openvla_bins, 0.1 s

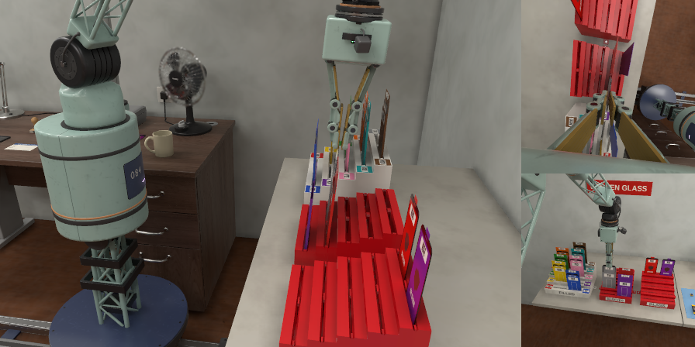R 171 -77 912, -6 91 41, -98 -12 12, 6. Base. Camera 535, 0 -91 -40

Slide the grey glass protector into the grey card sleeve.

127 136 132 128 128 128 11 128 128 128
